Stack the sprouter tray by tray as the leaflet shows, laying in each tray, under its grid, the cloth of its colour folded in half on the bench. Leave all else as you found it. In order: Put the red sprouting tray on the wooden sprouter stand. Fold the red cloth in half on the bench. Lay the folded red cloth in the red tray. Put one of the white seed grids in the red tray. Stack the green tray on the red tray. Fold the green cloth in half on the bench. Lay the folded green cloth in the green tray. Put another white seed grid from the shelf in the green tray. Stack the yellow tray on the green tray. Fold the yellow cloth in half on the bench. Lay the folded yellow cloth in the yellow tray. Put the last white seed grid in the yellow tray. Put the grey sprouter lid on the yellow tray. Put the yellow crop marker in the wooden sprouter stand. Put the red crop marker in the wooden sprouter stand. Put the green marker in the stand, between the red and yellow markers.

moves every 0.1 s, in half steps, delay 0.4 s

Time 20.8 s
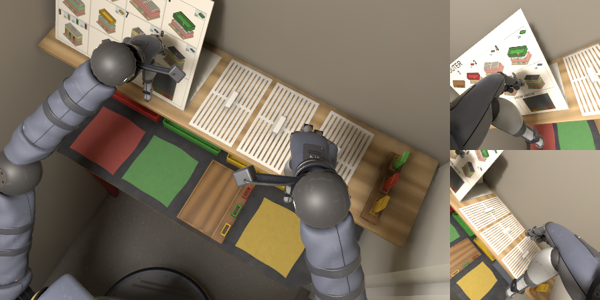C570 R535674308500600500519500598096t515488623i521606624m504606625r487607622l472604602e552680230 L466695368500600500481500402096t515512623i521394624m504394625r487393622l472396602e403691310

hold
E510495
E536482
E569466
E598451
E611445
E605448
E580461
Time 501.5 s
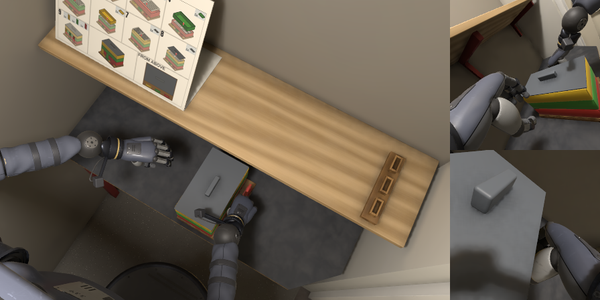C570 R518830323500599512550490586015t515525624i515566626m506544568r490541560l479541555e501753222 L458790347541591501409541497037t515479624i521427625m504427625r487427622l472425609e353723315

Rt501503500i501496500
Rt500501500i500499500
Rt500499500i500501500m500501499r500500499l500501499
Rt500497500i500502500
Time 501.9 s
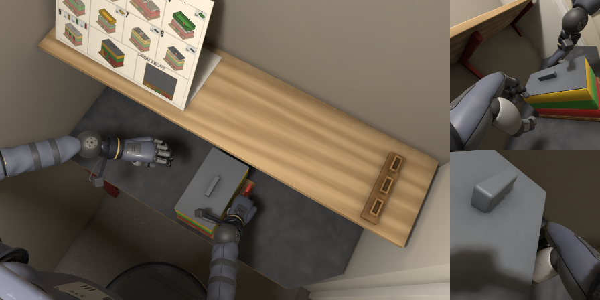C570 R518830323500599512550490586015t514526624i515567626m506543569r490541561l478540555e501753222 L458790347541591502409541497037t515479624i521427625m504427625r487427622l472425609e353723315

Rt500496500i500503500
Rt500494500i500507500m500500501r500500501l500500501
Rm500499503r500500502
Rm500498504r500499504l500500502
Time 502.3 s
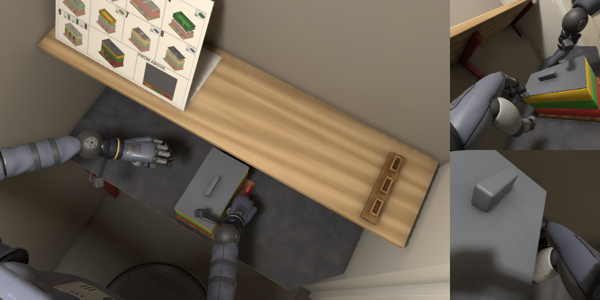C570 R518831323500599512550490586016t515525624i515568626m506544568r490541561l478540555e501753222 L458790347541591501409541497037t515479624i521427625m504427625r487427622l472425609e353723315

Rm500500505r500499504
Rr500500502l500500502
Rr500500502l501499503
hold
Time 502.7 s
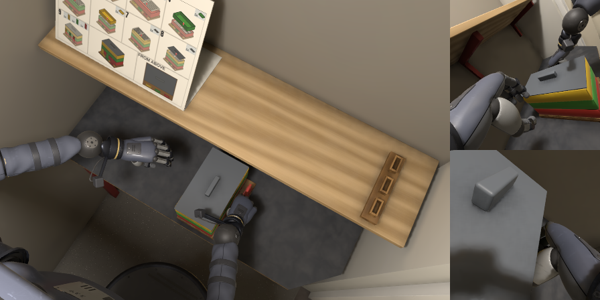C570 R518831322500599512550490586025t514519624i515575626m506544570r490541562l478540556e501753222 L458790347541591501409541497037t515479624i521427625m504427625r487427622l472425609e353723315

Rm500500501l501499502
hold
hold
hold
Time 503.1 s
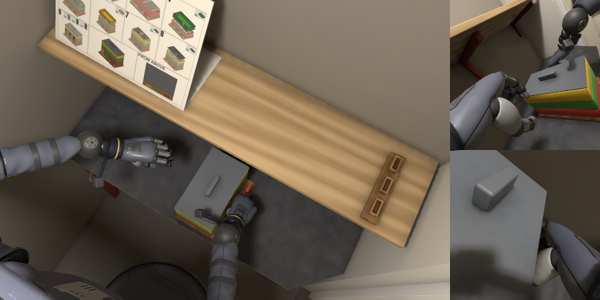C570 R518831323500599512550490586026t514518624i515576626m506544574r490540565l478540558e501753222 L458790347541591501409541497037t515479624i521427625m504427625r487427622l472425609e353723315

hold
hold
hold
hold
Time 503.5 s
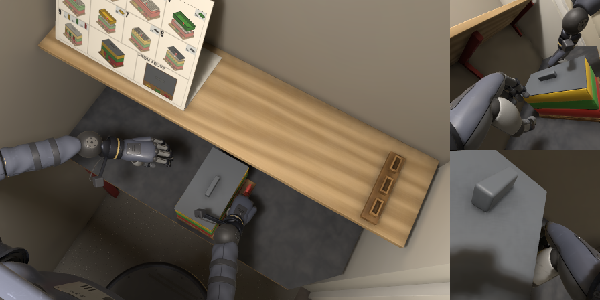C570 R518831323500599512550490586026t514518624i515576626m506544574r491540566l479539560e501753222 L458790347541591501409541497037t515479624i521427625m504427625r487427622l472425609e353723315

hold
hold
hold
R500498500
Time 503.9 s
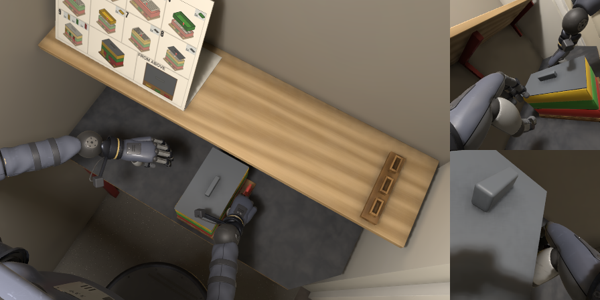C570 R518831323500599512550490586026t514518624i515576626m506544574r491540566l479539560e501753222 L458790347541591501409541497037t515479624i521427625m504427625r487427622l472425609e353723315

R500492500
R502482499
R503470498e516500484
R505464497
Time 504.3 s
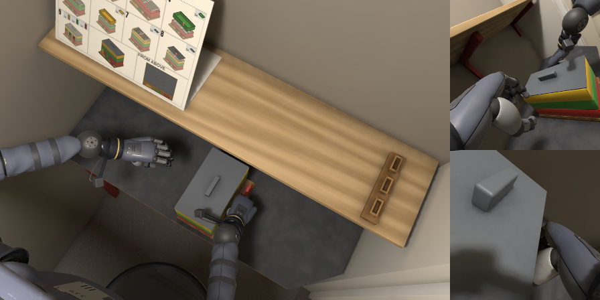C570 R518831323500599512550490586026t514518624i515576626m506544574r491540566l479539560e501753222 L458790347541591501409541497037t515479624i521427625m504427625r487427622l472425609e353723315

R509462495t501500500
R511464491e527498479
R511470491e534496483
R510478494e528496488
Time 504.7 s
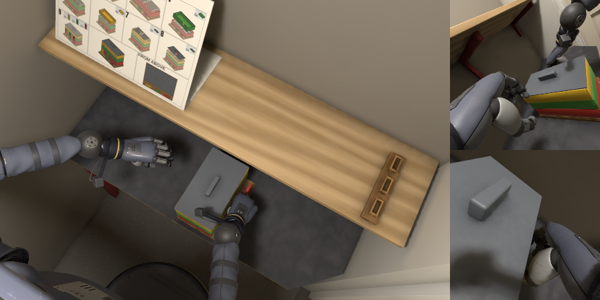C570 R519826322500599512550490586026t514518624i515576626m506544574r491540566l479539560e502753220 L458790347541591501409541497037t515479624i521427625m504427625r487427622l472425609e353723315

hold
hold
hold
R510486490503500501500t500492500i500507499e520496484 L493498500500494496500t500509500i500490500m500490500r500490500l500491500
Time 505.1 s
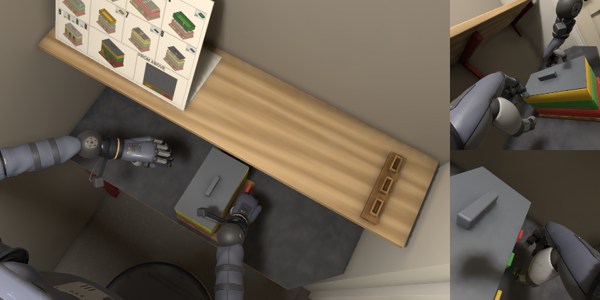C570 R521819321500599512550490586026t515518624i515576626m506544574r491540566l479539560e508752216 L458790347541591501409541497037t515479624i521427625m504427625r487427622l472425609e353723315

R523472475504500500500t500484500i500516499e533494465 L486496499501488490500t500518500i500482500m500482500r500484500l501485500
R536456458507502500500t500480500i500519499e535492445 L476494498504482486500t500522500i500478500m500479500r500482501l501482498
R540444449509502499500t500486500i500514500e534488432 L470492496503476482500t500516500m500485500r500485500
R540438442511502498500e535484424 L466490497502474480500i500493500l500493497
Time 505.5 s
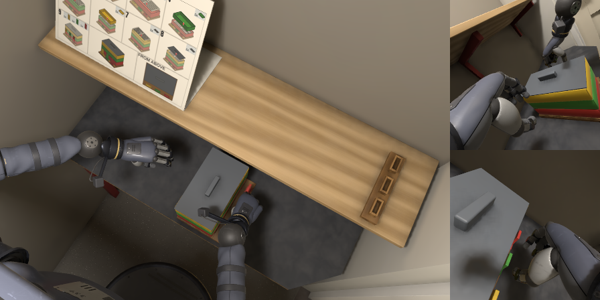C570 R521818321499599512550490586027t515518624i515576626m506544574r491540566l479539560e509752216 L458790347541591502409541496038t515479624i521427625m504427625r487427622l472425609e353723315

R536436442511502498500 L466492497505474481500
R530436441511500496500 L468492500508474482500
R528436440510500494500 L468494500508474482500
R524436438510500494500 L468494497508474482500
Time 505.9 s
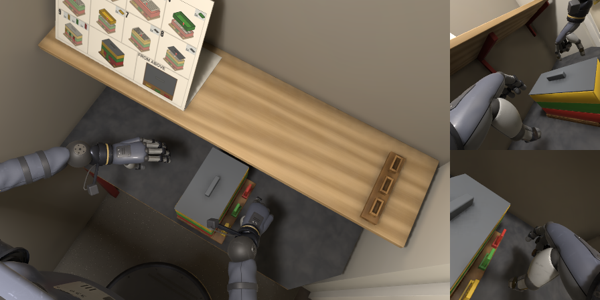C570 R529808312500598518551485584056t515499624i515595625m506544574r491540566l479539560e516750205 L453789347550586510416551484081t515501624i521405625m504405625r487406622l473406607e348727305

R520436440510500494500 L468494497506474483500
R515448450509500495500 L476496498505478485500
R508462463507500496500 L484498500504484491500
R503482482 L491500501502492496500
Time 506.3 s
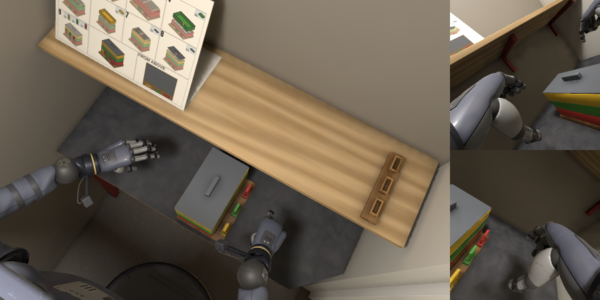C570 R536793299503597526551476583057t515498624i515596625m506544574r491540566l479539560e522745188 L446786347559577524428563472084t514503624i521404625m504404625r487404622l473406607e346735284

hold
hold
R501500502
hold
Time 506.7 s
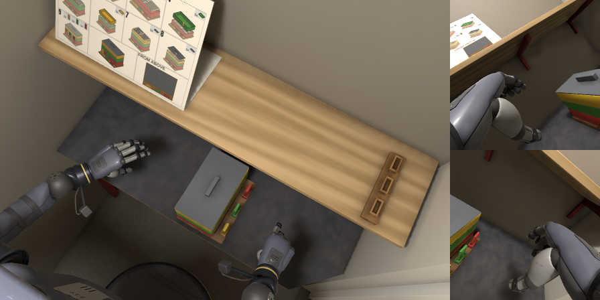C570 R538783289507595532550469581057t515498624i515596625m506544574r491540566l479539560e524739175 L442785347561571535439570464084t514503624i521404625m504404625r487404622l473406607e351741266

hold
hold
R501500497
hold
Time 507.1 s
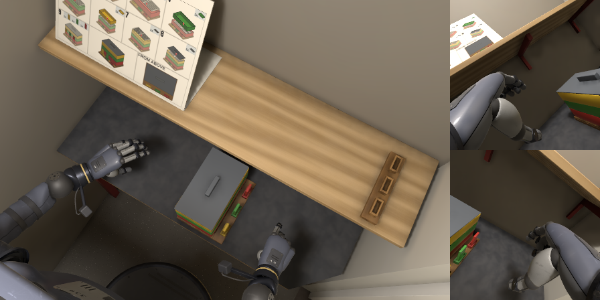C570 R538783290507595532550469581057t515498624i515596625m506544574r491540566l479539560e524739174 L441785348561571536439571464084t514503624i521404625m504404625r487404622l473406607e352741265

R500500500
hold
hold
hold
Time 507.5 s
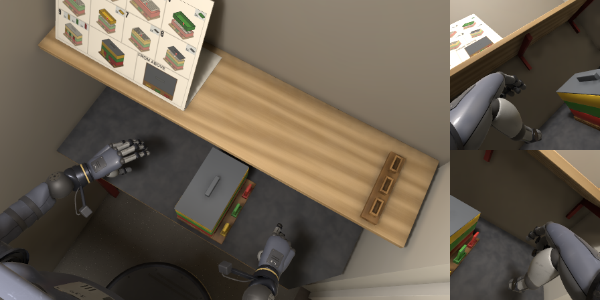C570 R539783289507595532550469581057t515498624i515596625m506544574r491540566l479539560e524738174 L441785347561571536439571464084t514503624i521404625m504404625r487404622l473406607e352741265

hold
hold
hold
hold
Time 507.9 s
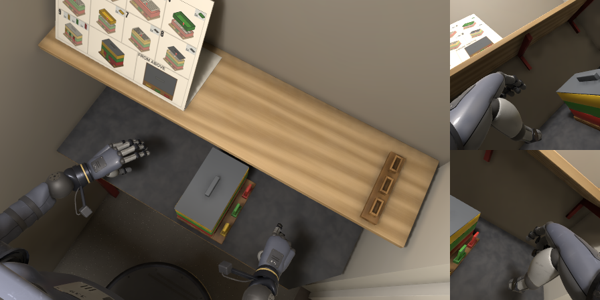C570 R539783289507595532550469581057t515498624i515596625m506544574r491540566l479539560e524738174 L441785347561571536439571464084t514503624i521404625m504404625r487404622l473406607e352741265

hold
hold
hold
hold
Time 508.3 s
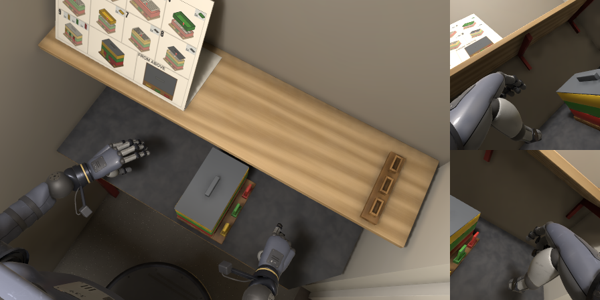C570 R539783289507595532550469581057t515498624i515596625m506544574r491540566l479539560e524738174 L441785347561571536439571464084t514503624i521404625m504404625r487404622l473406607e352741265

done
